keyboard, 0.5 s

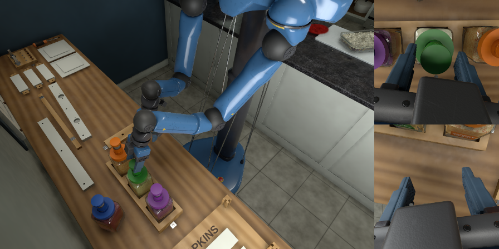R -168 840 606, -16 94 -30, -89 0 46, 70. L -196 801 443, -29 94 -18, -52 0 85, 57. Base. Camera 1913, 1 78 62, 100 -1 0

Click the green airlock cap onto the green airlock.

L> d47 r45 w29 k3 j5 z14
